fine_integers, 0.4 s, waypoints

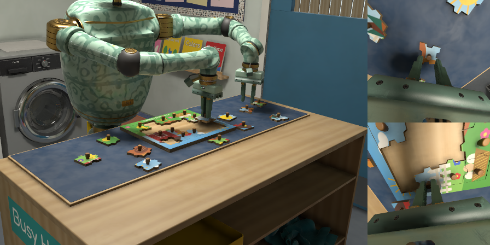R 494 111 54, 0 0 -100, -100 -2 0, 11. L 483 376 61, 0 -1 -100, -93 -38 0, 28. Base. Camera 1515 -1016 560, -67 66 -34, 70 72 3
49371,11095,5450,22426,-21990,-33,1138,48336,37574,6129,26024,-17530,90,2837,0,0,0

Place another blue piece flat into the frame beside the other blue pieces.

49426,10972,5032,22469,-21985,-34,0,48333,37551,5702,26061,-17527,85,2837,0,-2,1
